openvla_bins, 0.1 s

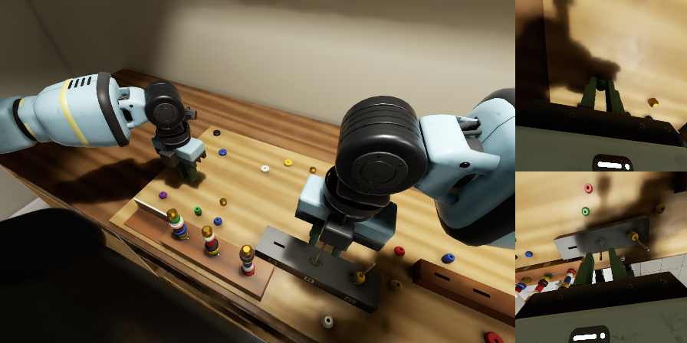R 111 117 361, 0 68 74, 89 33 -30, 28. L -180 10 582, 0 67 74, 90 33 -30, 18. Base. Camera 1269, 0 -68 -74

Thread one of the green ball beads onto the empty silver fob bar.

133 121 119 128 128 128 64 138 129 117 128 128 128 30 128 128 128
